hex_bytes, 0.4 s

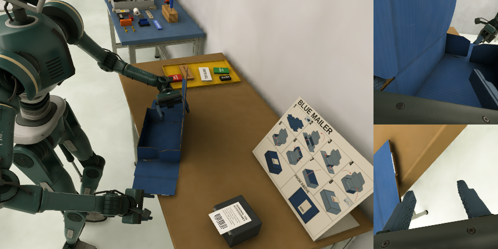R -92 940 619, 50 73 46, -4 55 -83, 64. L -16 830 1028, 29 9 -95, -95 12 -28, 110. Base. Camera 1763, 3 66 75, 100 -4 0

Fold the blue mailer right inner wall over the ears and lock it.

95B4F463172A80678F685800800800800800800000800800800
